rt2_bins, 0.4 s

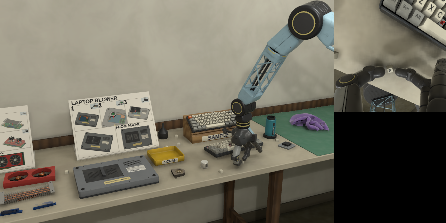R 706 -324 10, -2 -6 -100, -34 -94 6, 23, tips 0 -24 158, 30 121 161, 0 22 160, -30 125 157. Base. Camera 534 1180 744, 32 -90 -31, -94 -33 -2

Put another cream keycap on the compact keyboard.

0 128 128 125 128 128 128 216 128 129 127 128 129 128 128 128 128 128 128 128 128 128 128
